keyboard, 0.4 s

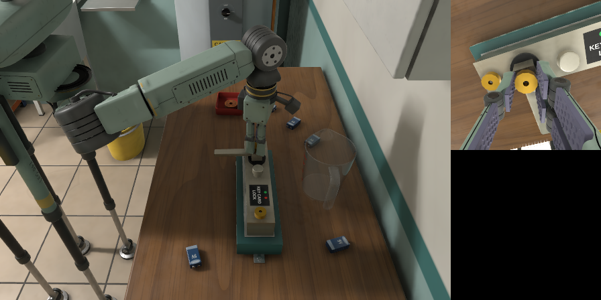R 69 553 617, 0 100 0, -33 0 -94, 23. Base. Camera 702, -1 68 73, 100 2 0

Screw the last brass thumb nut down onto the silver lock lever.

> e48 x4
